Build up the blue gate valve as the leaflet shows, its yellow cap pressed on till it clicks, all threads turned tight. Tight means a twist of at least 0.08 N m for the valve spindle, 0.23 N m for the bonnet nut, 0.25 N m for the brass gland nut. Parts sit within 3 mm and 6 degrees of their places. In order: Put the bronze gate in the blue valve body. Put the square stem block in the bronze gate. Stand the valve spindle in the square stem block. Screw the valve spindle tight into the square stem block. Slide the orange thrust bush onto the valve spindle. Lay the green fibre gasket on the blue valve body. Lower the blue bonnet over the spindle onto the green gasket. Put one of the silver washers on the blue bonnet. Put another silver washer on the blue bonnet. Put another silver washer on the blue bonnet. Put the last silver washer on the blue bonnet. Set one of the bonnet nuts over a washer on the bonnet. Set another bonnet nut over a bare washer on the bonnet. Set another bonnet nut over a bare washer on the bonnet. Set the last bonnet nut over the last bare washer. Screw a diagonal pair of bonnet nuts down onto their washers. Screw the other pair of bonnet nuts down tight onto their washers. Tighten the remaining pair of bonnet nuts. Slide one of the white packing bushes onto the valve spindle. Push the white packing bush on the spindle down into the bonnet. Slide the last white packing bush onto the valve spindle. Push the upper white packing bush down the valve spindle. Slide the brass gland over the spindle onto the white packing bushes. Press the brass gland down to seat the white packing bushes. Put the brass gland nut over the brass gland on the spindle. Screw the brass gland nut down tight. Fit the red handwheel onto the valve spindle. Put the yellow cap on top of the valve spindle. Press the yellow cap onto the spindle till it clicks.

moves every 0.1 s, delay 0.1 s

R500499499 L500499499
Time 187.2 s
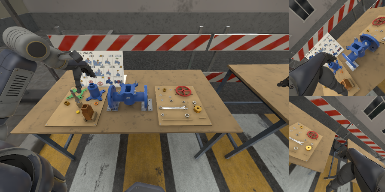C545 R635567319500600500517500599096t515488623i521606624m504606625r487607622l472604602e630564233 L434577350500600500484500401096t515512623i521394624m504394625r487393622l472396602e385574281

R499498499 L500498499
R499494499e500495501 L499494499e500495500
R499489499e500489501 L499489499e500489500
R499484499e500484500 L499484499e500484500
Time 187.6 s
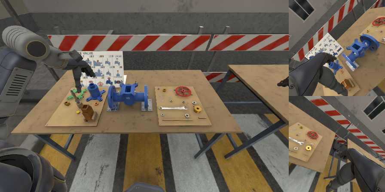C545 R635567319500600500517500599096t515488623i521606624m504606625r487607622l472604602e630564233 L434577350500600500484500401096t515512623i521394624m504394625r487393622l472396602e385574281

R500480498e500481501 L500480499e500481501
R500475499e500478502 L500476499e501478502
R499474499e500477503 L500475499e501477502
R499476499e500477501 L499476499e500477501
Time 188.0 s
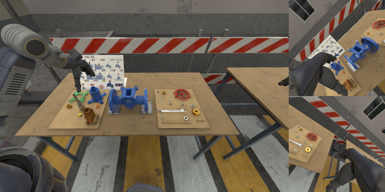C545 R635566319500600500517500599096t515488623i521606624m504606625r487607622l472604602e630564233 L434576350500600500484500401096t515512623i521394624m504394625r487393622l472396602e385574282

R500480499e500480500 L499480499e500481500
R500479499e500480501 L499479499e501481501
R500478499e500479501 L500478499e500479501
R499482499e500482500 L500482499e500482500
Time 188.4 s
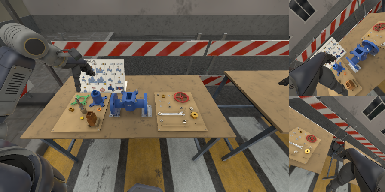C545 R635565319500600500517500599096t515488623i521606624m504606625r487607622l472604602e630564233 L434575350500600500484500401096t515512623i521394624m504394625r487393622l472396602e385574282

R499482499e500482500 L499482499e500482500
R500481499e500481501 L499481499e500481500
R500479498e500481501 L500480498e500481501
R499482498e500483501 L500482498e501483501
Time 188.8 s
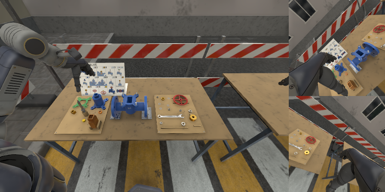C545 R635565319500600500517500599096t515488623i521606624m504606625r487607622l472604602e630563233 L434575350500600500484500401096t515512623i521394624m504394625r487393622l472396602e385573282

R499482499e500482501 L500482499e501482500
R500479499e500479501 L499479499e500479500
R500479499e500479501 L499479499e500480501
R499482499e500482501 L499482499e500483501
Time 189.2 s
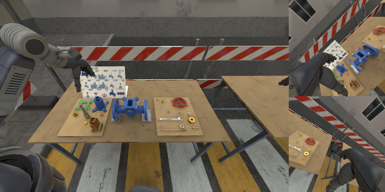C545 R635565319500600500517500599096t515488623i521606624m504606625r487607622l472604602e630563233 L434575350500600500484500401096t515512623i521394624m504394625r487393622l472396602e385574282

R499484499e500485501 L500485499e501485501
R500482499e500483501 L500482499e501482500
R500479499e500479501 L500479499e500479500
R499479498e500480500 L499480498e500480500
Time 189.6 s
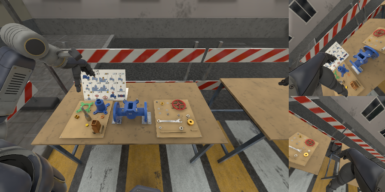C545 R635566319500600500517500599096t515488623i521606624m504606625r487607622l472604602e630564233 L434576350500600500484500401096t515512623i521394624m504394625r487393622l472396602e385574282

R499483498e500483500 L499484498e500483500
R499488499e500487500 L499488499e500488499
Re500493500 Le501493500
L500498499
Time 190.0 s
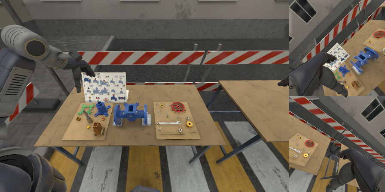C545 R635567319500600500517500599096t515488623i521606624m504606625r487607622l472604602e630564233 L434577350500600500484500401096t515512623i521394624m504394625r487393622l472396602e385574282

R500499499
hold
hold
hold
B503501501
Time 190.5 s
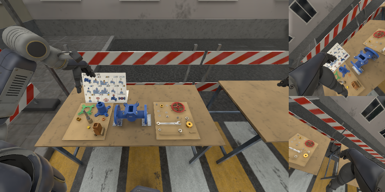C545 R635567319500600500517500599096t515488623i521606624m504606625r487607622l472604602e630563233 L434577350500600500484500401096t515512623i521394624m504394625r487393622l472396602e385574281

B510505505
B520511510
B530516514
B539520517
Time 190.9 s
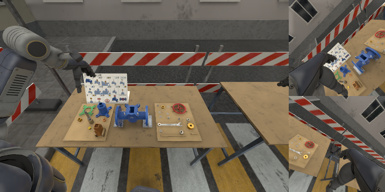C545 R635567320499600500517500599096t515488623i521606624m504606625r487607622l472604602e629563235 L434576351500600500484500401096t515512623i521394624m504394625r487393622l472396602e384574284

R496500505 B545523520
B549525523
B550527524
B550527523
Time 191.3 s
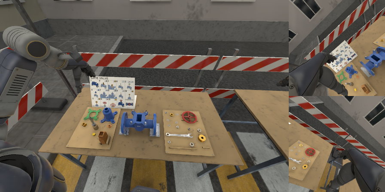C545 R634567320500600500517500599096t515488623i521606624m504606625r487607622l472604602e630563233 L434577350500600500484500401096t515512623i521394624m504394625r487393622l472396602e385574281

B548525522
B544523521
B538520518
B531516514
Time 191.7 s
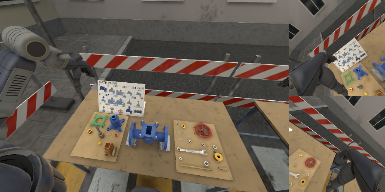C545 R635567319500600500517500599096t515488623i521606624m504606625r487607622l472604602e630563232 L434577350500600500484500401096t515512623i521394624m504394625r487393622l472396602e385574280

B522511510
B512506506
hold
hold
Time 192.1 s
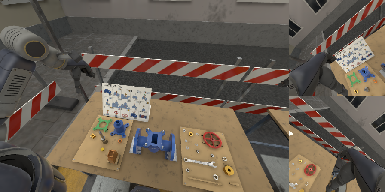C545 R635567318500600499517501599096t515488623i521606624m504606625r487607622l472604602e630563230 L434577349500600499484499401096t515512623i521394624m504394625r487393622l472396602e385574279

hold
hold
hold
hold
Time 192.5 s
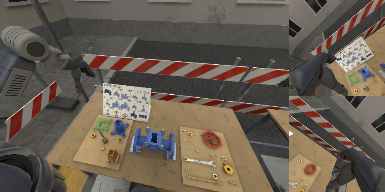C545 R635567319500600500517500599096t515488623i521606624m504606625r487607622l472604602e629563233 L434577350500600500484500401096t515512623i521394624m504394625r487393622l472396602e385574282

hold
L499499497
hold
hold
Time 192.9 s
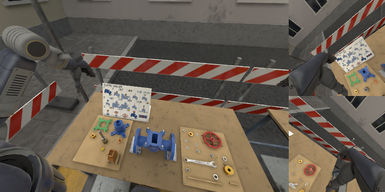C545 R635567319500600500517500599096t515488623i521606624m504606625r487607622l472604602e630563232 L434577350500600500484500401096t515512623i521394624m504394625r487393622l472396602e385574281

hold
Li501500500r500507501l500501501
Li502500500m501500500r500533498l501518507
Li502500500m502500500r501561474l505549500
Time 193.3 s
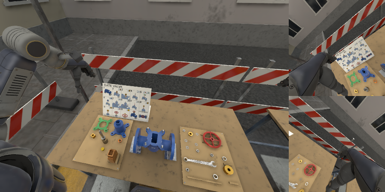C545 R635567319500600500517500599096t515488623i521606624m504606625r487607622l472604602e630563233 L434577350500600500484500401096t515512623i521394624m504394625r488395622l472396602e385574281

Lr502554453l507562474
Lr500529451l505542454
Lr501507474l502515462
Lr501501489l500501481
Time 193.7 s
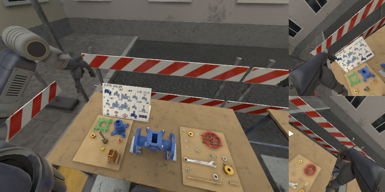C545 R635567319500600500517500599096t515488623i521606624m504606625r487607622l472604602e630563233 L434577350500600500484500401096t515512623i523394624m506394625r489459578l478461580e385574281

Lr501500495l501500497
R495502500501498500500t500507501i500493501m500492500r500493500l500495503 L500504497500502500500t500493501i501511501m500508500l500500496
R487508500503494500500t500512501i500488501m500488500r500488500l500491505 L502512492500507500500t500488501i501515501m500512500
R478516501505489499500t500512501i500486501m500488500r500488500l500491504 L504522485500514500500t500488501i500513500m500512500
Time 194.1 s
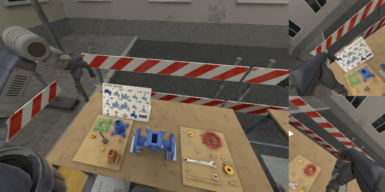C545 R634567319500600500516500599096t515490624i521604625m504604625r487605622l472603603e630564232 L434578350500600500482500402096t515511623i523398625m506396625r490460567l479462562e385574281

R469523502506484499500t500512500i500489500m500488500r500488500l501490504 L506532480500519500500t500487500i500511500m500512500
R462527502507481500500t500512500i500489500m500488500r500488500l501492503e494535496 L508539477500523500500t500488500i500505500m500512500
R459529503508479501500t500512500i500489500m500488500r500488500l500486502e491538496 L508542475500525500500t500494500i500505500m500506500e506538472
R459530504509478502500t500512500i500489500m500488500r500488500l500486501e488539498 L509543474500526499500t500495500i500504500m500505500e509536471
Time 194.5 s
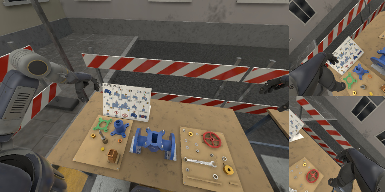C545 R621577321500600509493491599066t515506624i521587626m504588625r488588622l473591609e628577231 L437591342499600500456500410066t515494624i524414625m506412625r490460566l478461560e386588273

R459531504509478503500t500504500i500498500m500499500r500494500l500494499e486539500 L509543474500526500500t500489500i500506500m500505499r500500499e512535472
R459531504508478503500t501523496i500489498m500494499r500495500l500497499 L509543474500526500500t500498500i500502500m500502500r499500500e514532474
R459530504508479504500t500503500i500496500m500496500r500497500 L509544474500526500500t501489499i499506500m500506499r500500499l501499499e516528475
R459531504508479505500t500500501l500498500 L508544474500526500500t500504500i500499500m500499500r500500501l501500500e516524477
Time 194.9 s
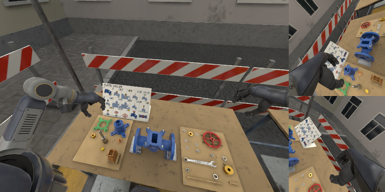C545 R602591324491597521461478589044t515519624i521577625m504579625r488578622l473579609e622594230 L441611331500600500425500434051t515485624i524419625m506418625r490460566l478461560e391604260

R459531505507478505500t500493501 L508543474500526500500i500498500e516521479
R460531505507478505500 L509543475500526500500e515517481
R461532505506479506500t500499500 L509543475500526500500e514514484
R464534504505481506500 L508543475500525500500e512512485
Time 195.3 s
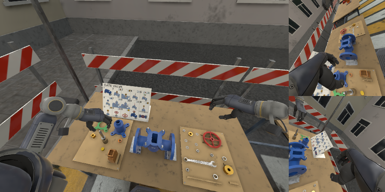C545 R584605327476593526436464568040t515520624i521574626m504575625r488575622l473577609e613608233 L446631320500600500405500469055t515488624i524418625m506418625r490460566l479461560e398614250

R471538503504484505500 L508544475500525500500e510509487
R479538502503489504500 L507544477500522500500e508506490
R489533501502494502500 L506544483500517500500
R496524499 L504541488500512500500
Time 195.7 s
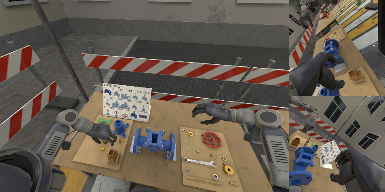C545 R570621329462589524425455549040t515519625i521574626m504575625r488575622l473577609e604616236 L449651309500600500400500506056t515489624i524418625m506418625r490460566l479461560e403618243

R499513499 L502534493501507501500
R500505499 L500523497
L500512499500500500500
L500505499
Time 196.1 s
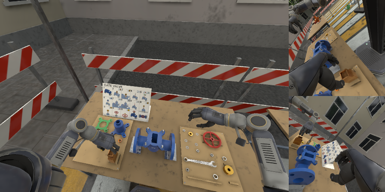C545 R569628329461589524425454547040t515519625i521574626m504575625r488575622l473577609e601619235 L450666306500600500402500518056t515489624i524418625m506418625r490460566l479461560e406620241

hold
hold
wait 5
R500499498 L499499499
hold
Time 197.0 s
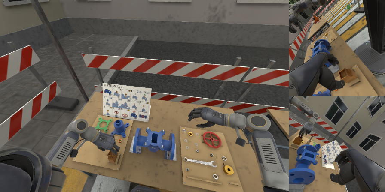C545 R569628329462589524425455547040t515519625i521574626m504575625r488575622l473577609e601619235 L450668306500600500402500517056t515489624i524418625m506418625r490460566l479461560e407620241

hold
hold
L500504499
L499510500500501500500
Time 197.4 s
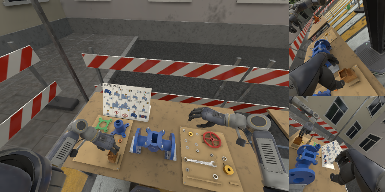C545 R569628329462589524425455547040t515519625i521574626m504575625r488575622l473577609e601619235 L450668306500600500402500517056t515489624i524418625m506418625r490460566l479461560e407620241

L499515500
L500518500
L500515499
L499511499
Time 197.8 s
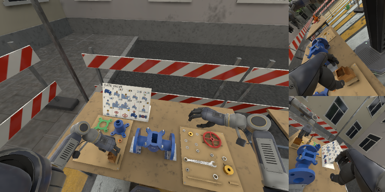C545 R569628329462589524425455547040t515519625i521574626m504575625r488575622l473577609e601619235 L450675306500600500402500518056t515489624i524418625m506418625r490460566l479461560e408621241

L499507499
L500504499
hold
hold
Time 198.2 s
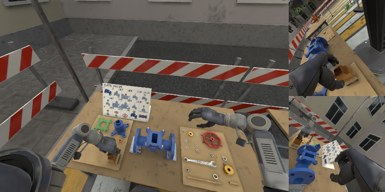C545 R569628329462589524425455547040t515519625i521574626m504575625r488575622l473577609e601619235 L450678306500600500402500518056t515489624i524418625m506418625r490460566l479461560e409622241

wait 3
Lt500494500i500505500m500504501
hold
Li500505500m500505500
Lt500496500i500505500m500505500
Lt500496500i500505500m500505500
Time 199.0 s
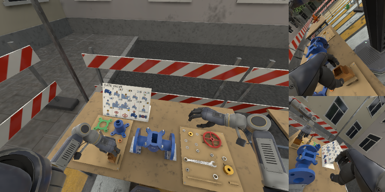C545 R569628329462589524425455547040t515519625i521574626m504575625r488575622l473577609e601619235 L450677306500600500402500518047t515484624i524423625m506422626r490460566l479461560e409622241

Lt500496500i500505500m501505500
Lt500496500i500505500m501505500
Lt500496500i500505500m500505500
Lt500496500i500501500m500505500
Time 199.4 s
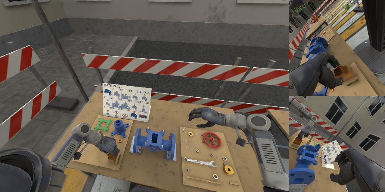C545 R569628329462589524425455547040t515519625i521574626m504575625r488575622l473577609e601619235 L450677306500600500402500518036t515479625i524428626m507428625r490460566l479461560e409622241

Lt500495500i500499500m500500499
Lt500499500i500502500m500501500
Lt501487497i499510498m499508497r500500498l500499499
Lt502475491i498517495m499516494r500500497l500500497
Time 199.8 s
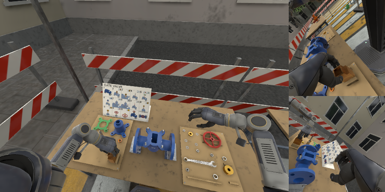C545 R569628329462589524425455547040t515519625i521574626m504575625r488575622l473577609e601619235 L450677306500600500402500518032t515476625i524429626m507429626r490460566l479461560e409622241

Lt503465486i498520494m499519492
Lr500500497l501500497
Li498519494r500500497
L500498499t504466486r500500497l501499498
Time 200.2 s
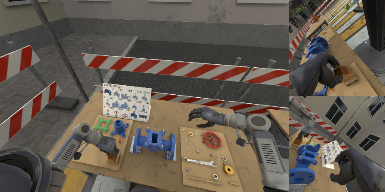C545 R569628328462589524425455547040t515519625i521574626m504575625r488575622l473577609e601619235 L450678306500600500402500518028t515474624i524431625m506431625r490460563l479461557e409622241

L500497499m499518493r500500497l500500498
L499494499
L499490499r500500497l500500498
L501485499
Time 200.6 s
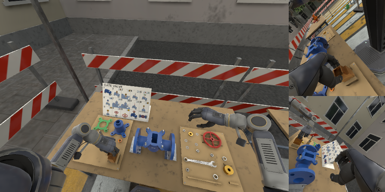C545 R569628328462589524425455547040t515519625i521574626m504575625r488575622l473577609e601619235 L450677306500600500402500518028t515474624i524431625m505431625r491460560l479461554e409622241

L502480498
L501475498r499499499l500499499
L500474499
L500481499
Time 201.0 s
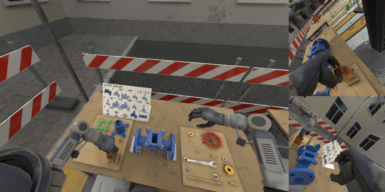C545 R569628328462589524425455547040t515519625i521574626m504575625r488575622l473577609e601619235 L450670306500600500402500518028t515474624i524431625m505431625r490460558l479460552e407621241

L501490499r500499499l500499499
hold
hold
Li497520494r500498499
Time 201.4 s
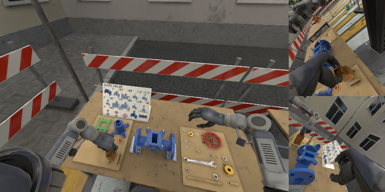C545 R569628328462589524425455547040t515519625i521574626m504575625r488575622l473577609e601619235 L450666306500600500402500518028t515474624i524431625m505431625r490459557l478459551e406620241

hold
hold
L507488501
L516479503
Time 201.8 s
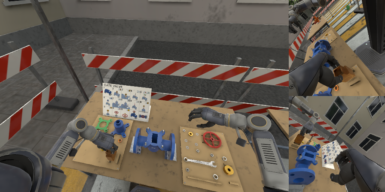C545 R569628328462589524425455547040t515519625i521574626m504575625r488575622l473577609e601619235 L450666306500600500402500518028t515474624i523431626m505432625r490457556l478459551e406620241

L525471505
L531465507
L535461508501500500500
L536460508
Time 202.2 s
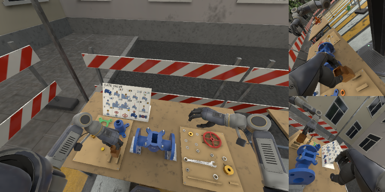C545 R569628328462589524425455547040t515519625i521574626m504575625r488575622l473577609e601619235 L460655309500600500402500518028t516474624i523431626m505432625r490457556l478459551e407621249

L536460508
L537461509501499499500e501489544
L540465510t502466486e504487547
L544470510e510486550
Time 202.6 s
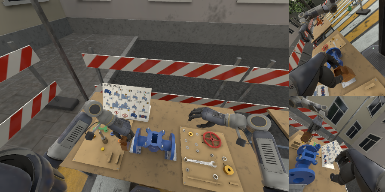C545 R569628328462589524425455547040t515519625i521574626m504575625r488575622l473577609e601619234 L476639313500600501402500518028t516474624i523431626m505432625r490457556l478459551e407618267

L546475511e516485549
L548480512501500500500e520484547
L549485512e525485543
L548489512e528486537
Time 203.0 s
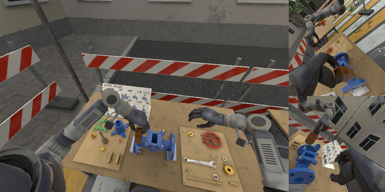C545 R569628328462589524425455547040t515519625i521574626m504575625r488575622l473577609e601619234 L497629319500600501402499518028t515474624i523432626m505432625r490457556l478459551e414611289

L541494510e526488528
L532499508e521493518
L518510505e512501506
L507517502e504508496
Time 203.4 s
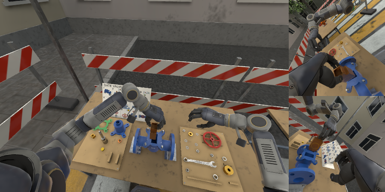C545 R569629328462589524425455547040t515519625i521574626m504575625r488575622l473577609e600619234 L515628323500600501402499518028t515474624i523432626m505432625r490457556l478459551e426606301

L500514500e499507494
L498506499e498502497
Le498500499
L499497499501500500500
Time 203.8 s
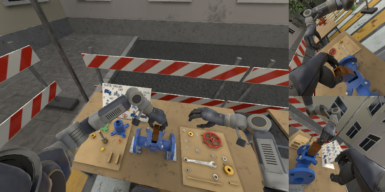C545 R569628328462589524425455547040t515519625i521574626m504575625r488575622l473577609e601619234 L517635324500600501402500518028t515474624i523432626m505432625r490457556l478459551e427609300

hold
L499496498
hold
hold
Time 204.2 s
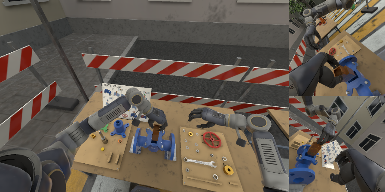C545 R569629328461589524425454547040t515519625i521574626m504575625r488575622l473577609e601619234 L517635324500600502402499518028t515474624i523432626m505432625r490457556l478459551e427609300

hold
hold
hold
L499496498t501466486m501518493
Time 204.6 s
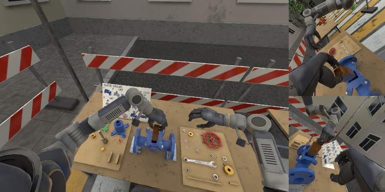C545 R569629328461589524425455547040t515519625i521574626m504575625r488575622l473577609e601619234 L517635324500600502402499518028t515474624i523432626m505432625r490457556l478459551e427609300

hold
hold
hold
hold
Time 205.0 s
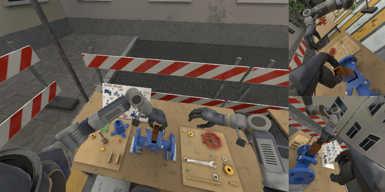C545 R569629328462589524425455547040t515519625i521574626m504575625r488575622l473577609e601619234 L517635324500600502402499518028t512474624i523432626m507431626r490457556l478459551e427609300

Lt505466486
hold
hold
L498498499501497499500t506466486
